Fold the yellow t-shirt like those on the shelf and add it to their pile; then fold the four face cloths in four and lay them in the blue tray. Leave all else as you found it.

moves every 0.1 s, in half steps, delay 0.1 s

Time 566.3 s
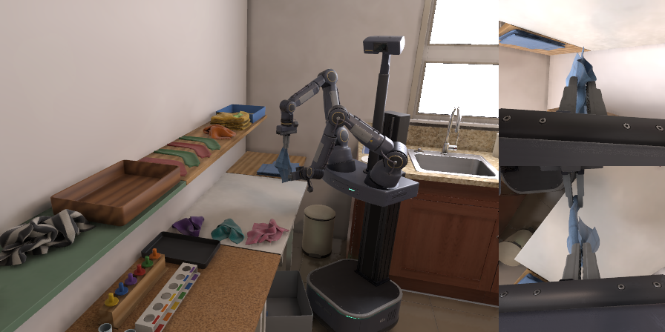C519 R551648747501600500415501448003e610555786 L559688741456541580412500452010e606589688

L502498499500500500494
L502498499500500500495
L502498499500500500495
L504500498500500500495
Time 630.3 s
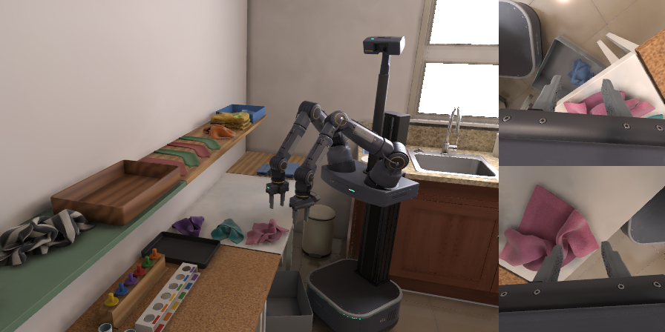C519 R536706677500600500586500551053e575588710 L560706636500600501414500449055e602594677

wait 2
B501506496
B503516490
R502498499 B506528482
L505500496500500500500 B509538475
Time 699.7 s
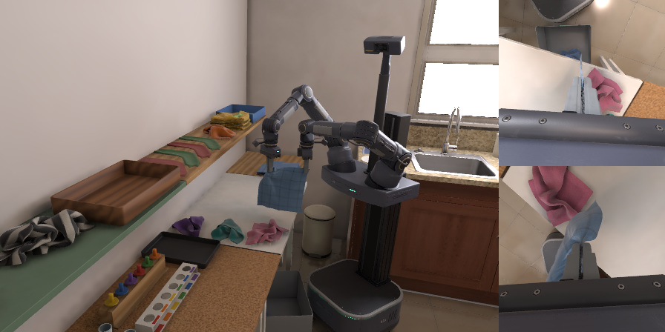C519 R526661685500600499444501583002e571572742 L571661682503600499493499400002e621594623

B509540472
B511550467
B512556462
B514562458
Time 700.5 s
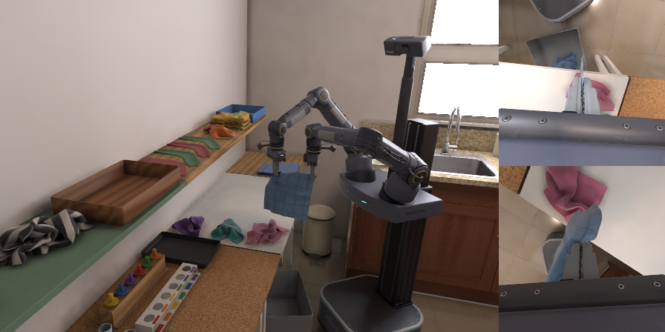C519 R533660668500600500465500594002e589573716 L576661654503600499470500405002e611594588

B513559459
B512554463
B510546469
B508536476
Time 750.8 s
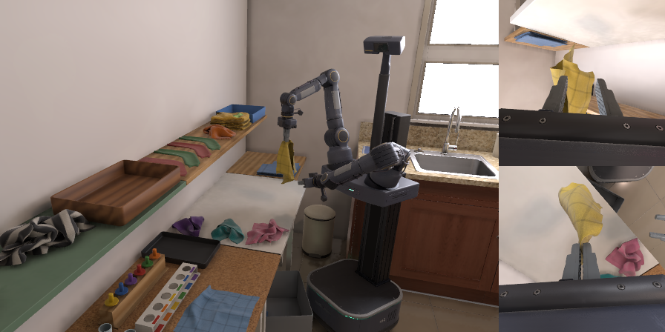C519 R551638745500600500555500417003e613555787 L571681700459537583410500456039e635612603

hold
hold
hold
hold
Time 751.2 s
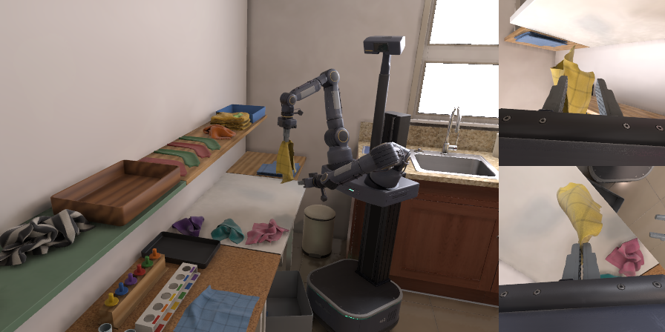C519 R551638745500600500555500417003e613555787 L571681700459537583410500456039e635612603

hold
R503498501500488500500 L501496523500502500500e484500509
R503498501500478500500 L502494545
R501500502500474500500 L503492558501504502500
R503500501500474500500 L503494558501504502497
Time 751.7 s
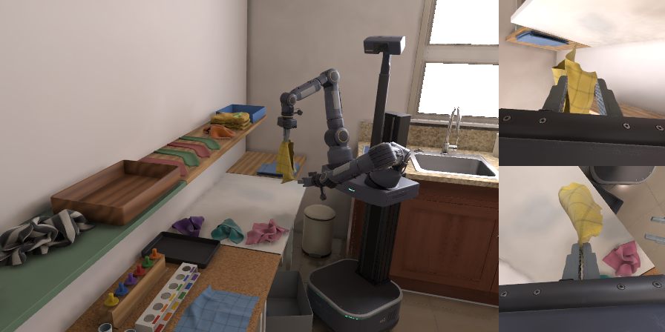C519 R551638745500600500563500422003e613555786 L570680706460537584410500457039e631615604

R502498499500472500500 L503494558503504501500
R503498501500472500500 L503492558
R503498501500472500500 L502492556503502501500
R503498501500474500500 L503492558501504502496
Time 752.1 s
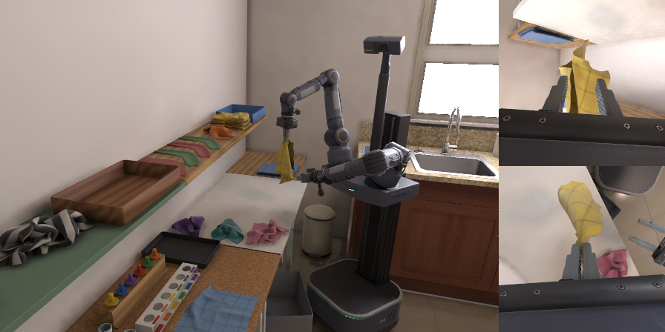C519 R551638745500600500577500436003e613555787 L571679717462536585409500459036e626624606

R502498499500474500500 L502494556501504502500
R502500499500474500500 L502494556
R503500501500474500500 L501494554502502499500
R503498501500476500500 L502494551502504499500
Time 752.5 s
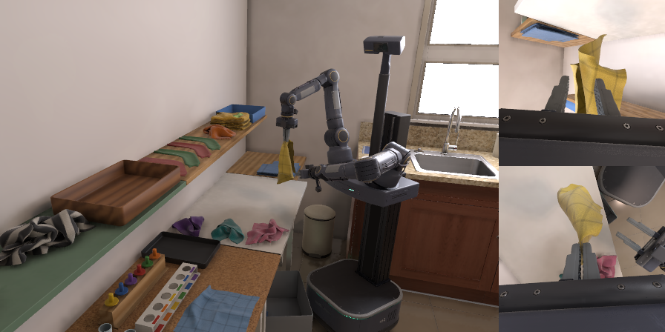C519 R551638745500600500588500452003e613555786 L571678729464535586408500461035e619632611

R503498501498484501500 L502496534
hold
hold
hold
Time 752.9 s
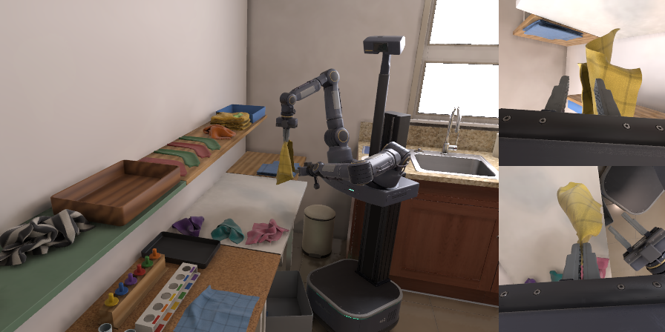C519 R551638745500600500592500461003e613555787 L570677735465534587407500463035e616634613

hold
hold
hold
hold
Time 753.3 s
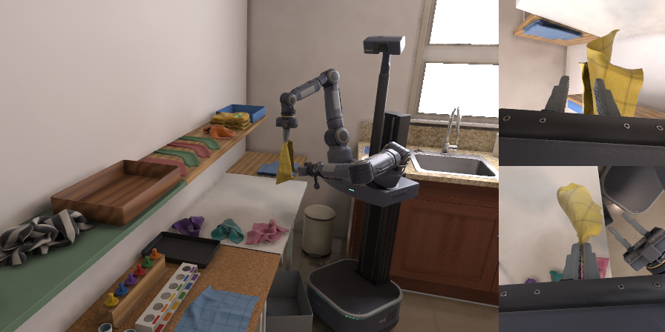C519 R551638745500600500592500460003e613555787 L570677735465534587407500463035e617634613

hold
hold
hold
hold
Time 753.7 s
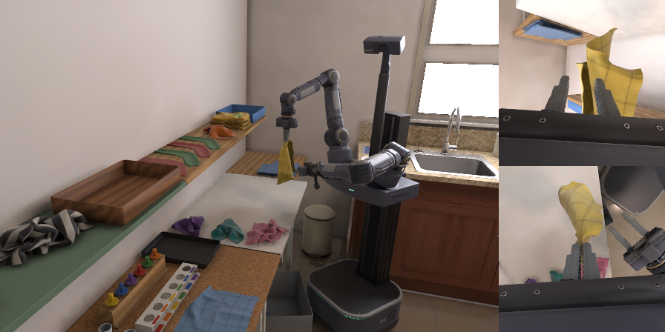C519 R551638745500600500592500460003e613555787 L570677735465534587407500463035e617634613

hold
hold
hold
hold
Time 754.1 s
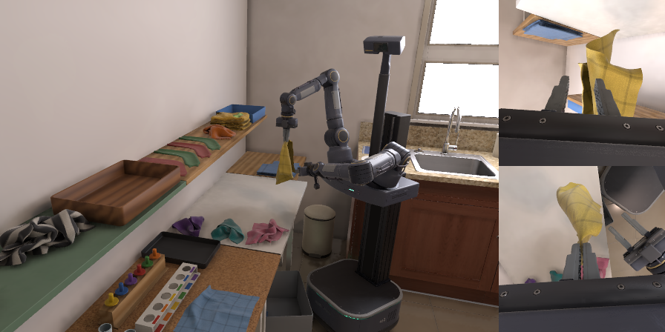C519 R551638745500600500592500460003e613555787 L570677735465534587407500463035e617634613

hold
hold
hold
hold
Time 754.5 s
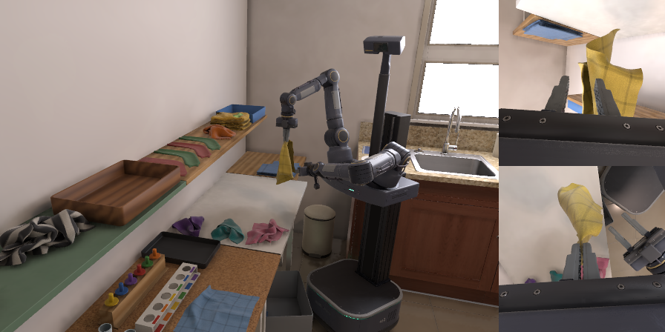C519 R551638745500600500592500460003e613555787 L570677735465534587407500463035e617634613

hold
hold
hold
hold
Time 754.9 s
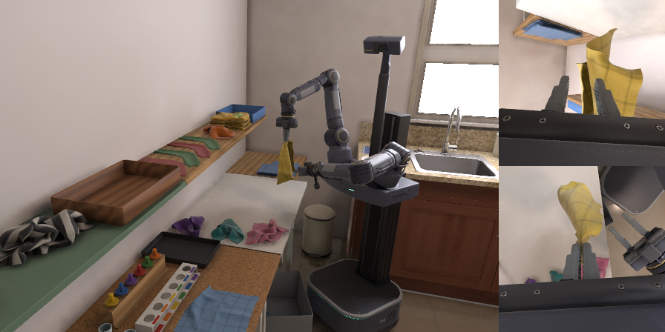C519 R551638745500600500592500460003e613555787 L570677735465534587407500463035e617634613

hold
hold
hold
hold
L498502516501500502494
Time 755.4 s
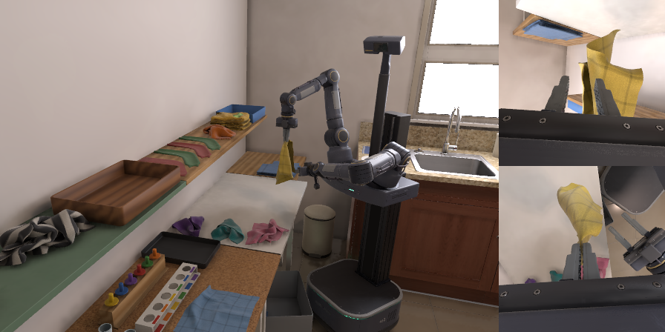C519 R551638745500600500592500460003e613555787 L570677735465534587407500463035e617634613

L492504532501500502489
L489506540
L488504538
L492506532
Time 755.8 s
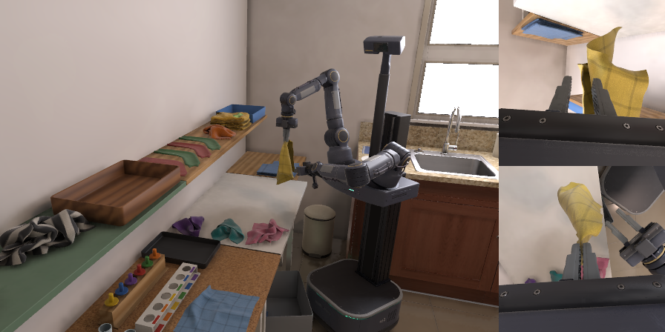C519 R551638745500600500592500460003e613555787 L568678741465534587407500463024e612640618

L494506527
L493506520
L493506520
L493508520
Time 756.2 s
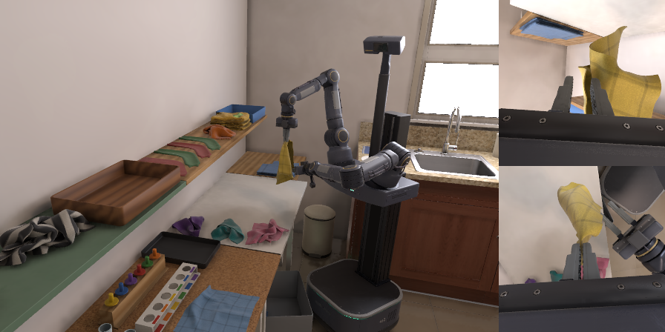C519 R551638745500600500592500460003e613555787 L566680746465534587407500463024e609643622

L495506519
L497504512
hold
hold
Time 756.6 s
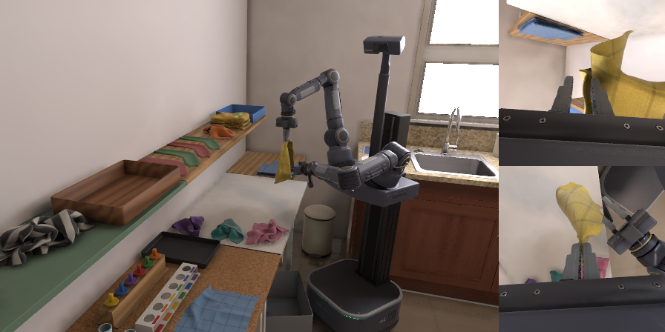C519 R551638745500600500592500460003e613555787 L565681749465534587407500463024e608645625

L504498498500500500476
hold
hold
hold
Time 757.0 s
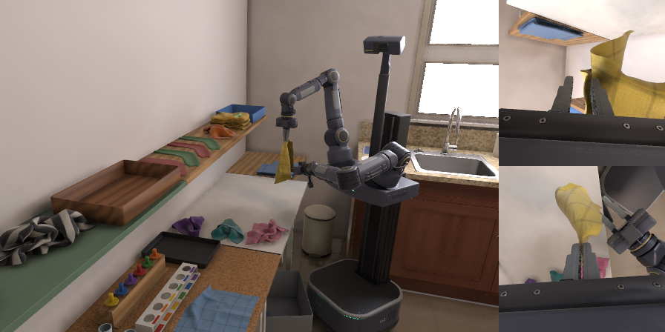C519 R551638745500600500592500460003e613555787 L565681749465534587407500463014e608645625

hold
hold
hold
hold
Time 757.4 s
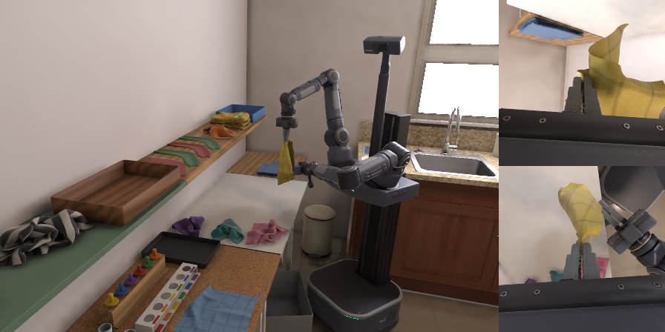C519 R551638745500600500592500460003e613555787 L565681749465534587407500463002e608645625

hold
hold
hold
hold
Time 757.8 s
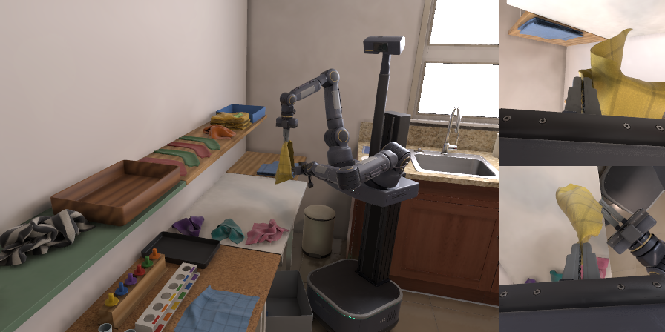C519 R551638745500600500592500460003e613555787 L565681749465534587407500463002e608645625

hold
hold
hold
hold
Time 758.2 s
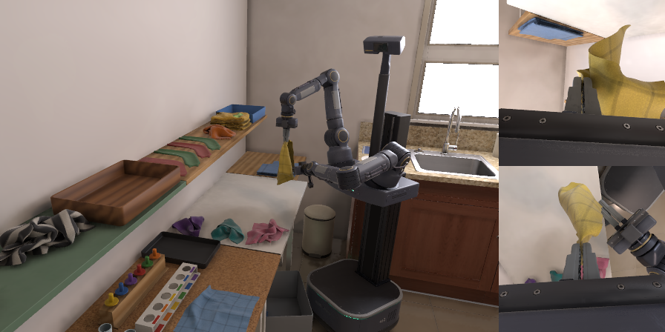C519 R551638745500600500592500460003e613555787 L565681749465534587407500463002e608645625

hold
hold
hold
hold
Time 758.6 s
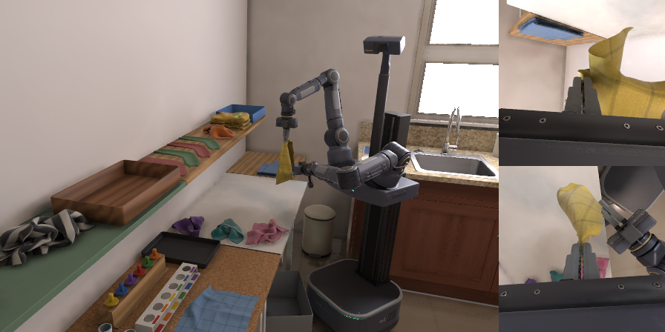C519 R551638745500600500592500460003e613555787 L565681749465534587407500463002e608645625

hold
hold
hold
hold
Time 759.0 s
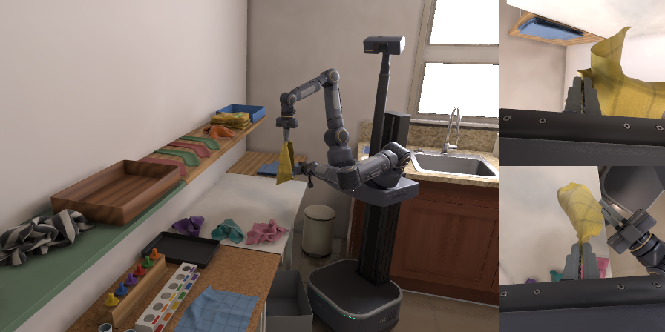C519 R551638745500600500592500460003e613555787 L565681749465534587407500463002e608645625

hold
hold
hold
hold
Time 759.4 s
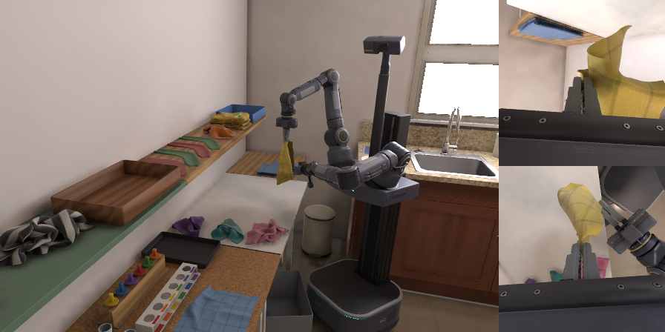C519 R551638745500600500592500460003e613555787 L565681749465534587407500463002e608645625

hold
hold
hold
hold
